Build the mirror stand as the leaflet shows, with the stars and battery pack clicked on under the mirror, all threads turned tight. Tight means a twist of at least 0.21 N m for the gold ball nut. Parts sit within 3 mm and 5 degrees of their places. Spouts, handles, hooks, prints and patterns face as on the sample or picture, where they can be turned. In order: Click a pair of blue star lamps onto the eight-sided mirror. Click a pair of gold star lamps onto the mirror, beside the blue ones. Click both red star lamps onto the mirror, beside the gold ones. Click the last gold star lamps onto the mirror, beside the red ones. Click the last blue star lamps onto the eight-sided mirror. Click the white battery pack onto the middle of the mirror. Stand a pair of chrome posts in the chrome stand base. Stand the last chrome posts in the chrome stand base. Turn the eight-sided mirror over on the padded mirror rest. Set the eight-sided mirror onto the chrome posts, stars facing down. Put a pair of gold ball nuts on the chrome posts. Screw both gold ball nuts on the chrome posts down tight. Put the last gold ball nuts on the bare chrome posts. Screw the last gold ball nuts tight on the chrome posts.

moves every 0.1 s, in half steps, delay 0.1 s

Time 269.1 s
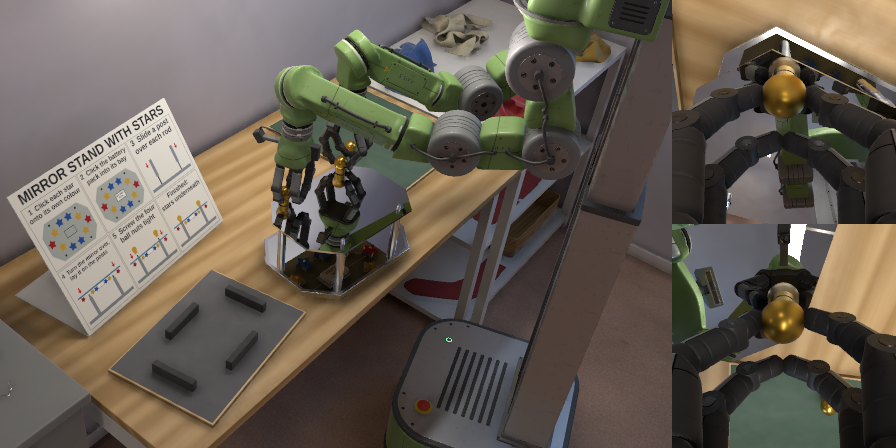C540 R526755615500600500420500560025t518479647i518520647m482505642r482492643e595721636 L498755578500600500549500587025t518520647i518479647m482493642r482506642e573705561

Rt500499500m500501500r500499500 Lt500501500i500499500
Rt500499500i500502500m500502500r500498500 L502498501498502499500t500501500i500498500m500498500r500502500
R502500501t500498500i500502500m500503500r500497500 Lt500502500i500498500m500497500r500503500
Rt500495499i500505499m500509501r500491501 Lt500505499i500495499m500491501r500509501
Rt500494499i500505499m500515502r500487502 Lt500506499i500494500m500487503r500515503
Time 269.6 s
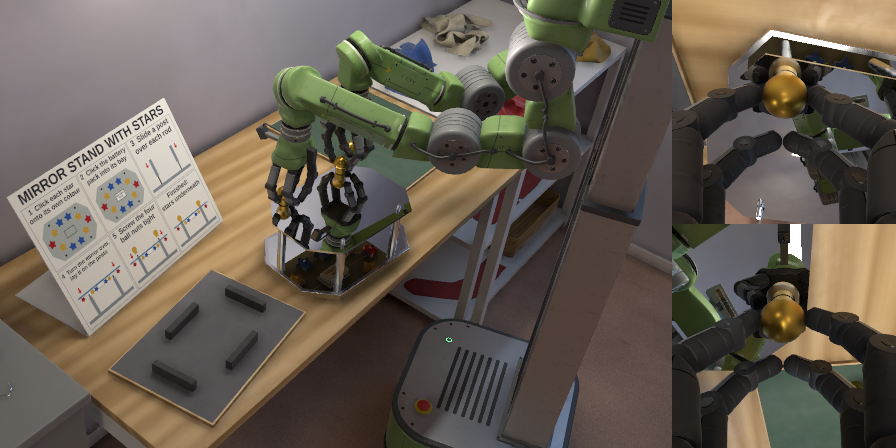C540 R526755615500600500425500566030t518477647i518523647m482507643r482490643e595721636 L498755578500600499556501583030t518523647i518477647m482491642r482508642e573704562

Rt500497499m500515503r500487503 Lt500503499i500497500m500487503r500515503
Rm500512503r500490503 Lm500490503r500511503
R502498501500494500500t501501500m500507502 L504498501500492500500m500494502r500507502
R496498505500454500500m500504501r500497501 L507498506502456501500m500496501
R490498507500410500500i500499500r500498500 L507498512502416501500
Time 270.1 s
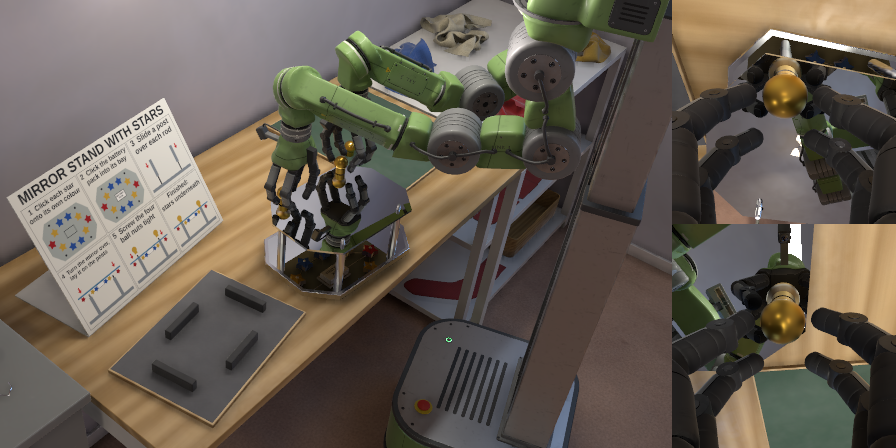C540 R526755615500600500424500565039t518472646i518527646m482525646r482475646e595721636 L498755578500600499554500584039t518527646i518473647m482476646r482525646e573704562

R486498506500388500500 L505498518502398501500
R484498504499384502500 L503498518500394500500
R484498499499384502500 L501498517500394500500
R487498496500384500500 L498498516500392500500
R488498492500384500500 L494498515500392500500
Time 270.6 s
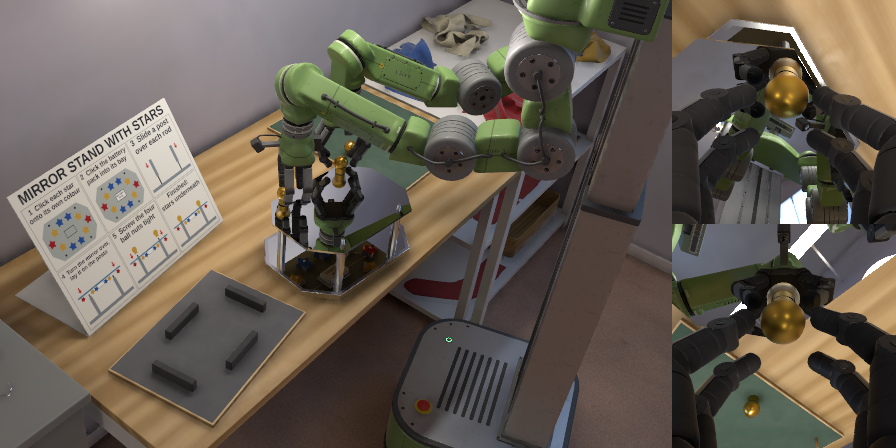C540 R522756616500600500403500475038t519473646i518527646m482526646r482473646e593717636 L499755582500600500470500595039t518527646i518473647m482473647r482526647e572709563

R489498488499386502500 L492498514500394500500
R491498487499386502500 L488498511500394500500
R496498486500384500500 L488498507500394500500
R499498483500384500500 L486498504500392500500
R503498482499384502500 L487498501500394500500
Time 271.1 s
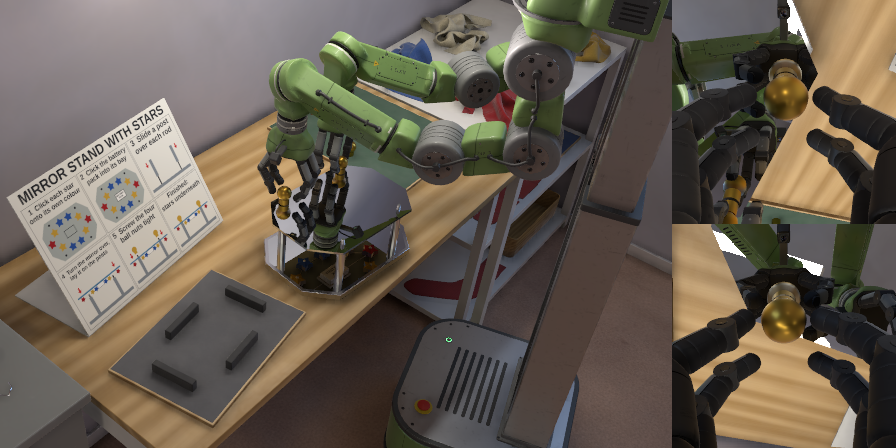C540 R519755612501600500486500401038t519473646i518527646m482526646r482473646e590710634 L495755585500600500401500517039t518527646i518473647m482473647r482526647e566714565

R507498483499386502500 L486498498500394500500
R511498484500386500500e503494497 L487498494500394500500e483504501
R514498487500384500500 L488498492499394502500e488498499
R517498490500384500500e504494499 L491498489499392502500e490500497
R519500493500384500500e504502499 L493498488500392500500e493500496
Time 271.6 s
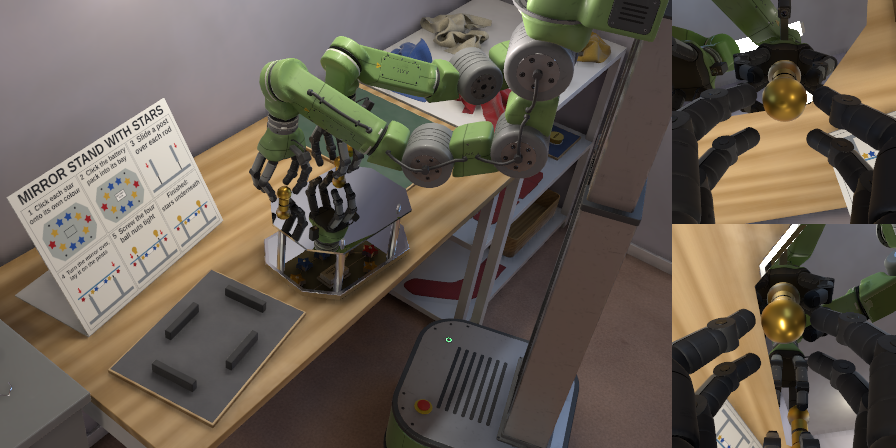C540 R521755608500600500580500440038t519473646i518527646m482526646r482473646e592708633 L491755583500600500432500427039t518527646i518473647m482473647r482526647e563715565

R520500495499384502500 L498498487502394501500e493502496
R521498500499384502500e512498503 L498496485500394500500e497502495
R522500504500384500500 L502498484500394500500
R519498507500386500500 L506500485500394500500
R518498511500384500500 L508498486500392500500
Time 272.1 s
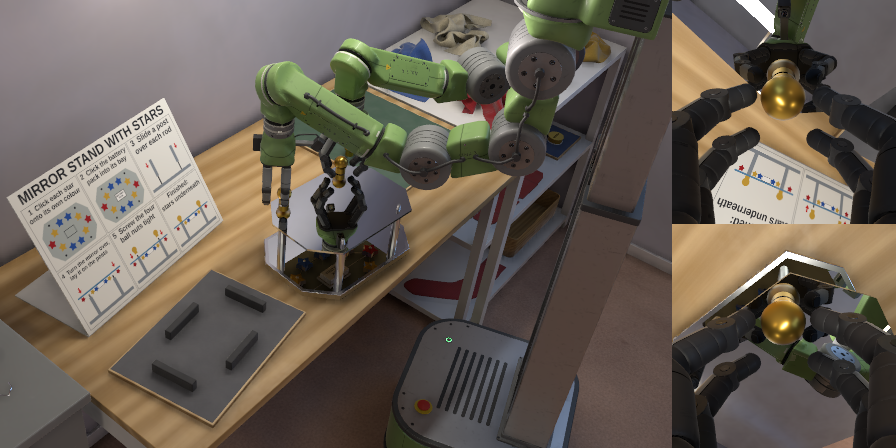C540 R525755607500600500591500542038t519473646i518527646m482526646r482473646e597707634 L490755579500600500523500403039t518527646i518473647m482473647r482526647e562718564

R515498515500384500500 L510498486500394500500
R512500516500384500500 L513498489500394500500
R507498519500386500500 L517498492500394500500
R505498520500384500500 L518498495500394500500
R501498519500384500500 L519498497500394500500
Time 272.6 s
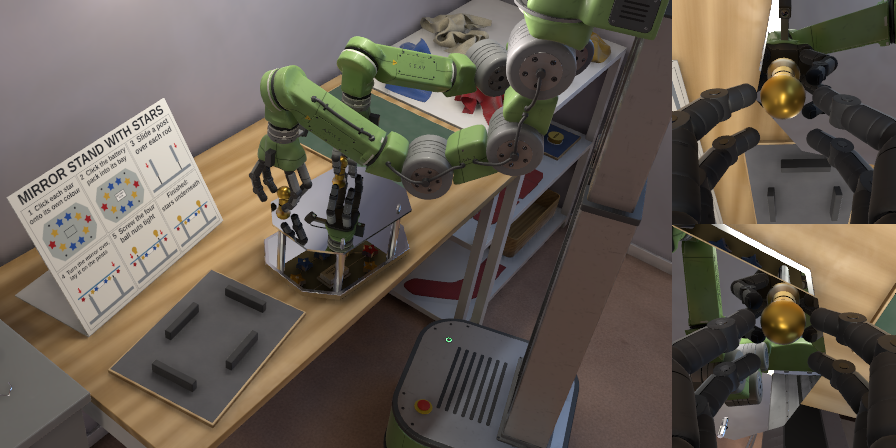C540 R528755611500600500518500598038t519473646i518527646m482526646r482473646e600704636 L492755576500600500590500457039t518527646i518473647m482473647r482526647e563721563

R498498516500390500500 L518498501500398500500
R499500512500420500500 L514498502500426500500
R500500508500454500500t500502500i500498500m500498500r500502500 L508498502500458500500t500498500i500503500m500503500r500497500
R501498504500480500500t500508500i500492500m500495500r500508500 L504498501500480500500t500492500i500508500m500505500r500495500
Rt500510500i500495500r500510500 Lt500490500i500506500
